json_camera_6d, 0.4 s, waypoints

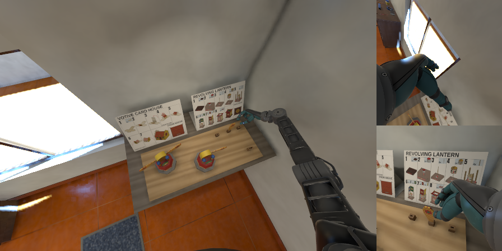R 358 -32 862, -54 54 65, -33 -84 43, 19, tips 15 30 124, 24 64 125, 6 65 125, -10 40 66. L -378 -48 190, 22 -48 85, 95 -9 -30, 96, tips 15 12 123, 21 -106 124, 4 -106 125, -13 -107 122. Base. Head -9 63. Camera 928, 0 -45 -89
{"right": {"position": [0.358, -0.032, 0.862], "rotation": [-0.778, -0.016, -0.628, -0.329, -0.841, 0.430], "gripper": 0.019, "thumb": [0.015, 0.030, 0.124], "index": [0.024, 0.064, 0.125], "middle": [0.006, 0.065, 0.125], "ring": [-0.010, 0.040, 0.066]}, "left": {"position": [-0.378, -0.048, 0.190], "rotation": [-0.217, -0.875, -0.434, 0.950, -0.087, -0.300], "gripper": 0.096, "thumb": [0.015, 0.012, 0.123], "index": [0.021, -0.106, 0.124], "middle": [0.004, -0.106, 0.125], "ring": [-0.013, -0.107, 0.122]}, "base": [0.000, 0.000, 0.000], "head": [-0.149, 1.101]}

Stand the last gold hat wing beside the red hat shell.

{"right": {"position": [0.321, 0.003, 0.904], "rotation": [-0.778, -0.022, -0.628, -0.329, -0.837, 0.437], "gripper": 0.019, "thumb": [0.015, 0.030, 0.124], "index": [0.024, 0.063, 0.125], "middle": [0.006, 0.065, 0.125], "ring": [-0.010, 0.040, 0.066]}, "left": {"position": [-0.378, -0.048, 0.190], "rotation": [-0.217, -0.875, -0.434, 0.950, -0.087, -0.300], "gripper": 0.096, "thumb": [0.015, 0.012, 0.123], "index": [0.021, -0.106, 0.124], "middle": [0.004, -0.106, 0.125], "ring": [-0.013, -0.107, 0.122]}, "base": [0.000, 0.000, 0.000], "head": [-0.147, 1.100]}
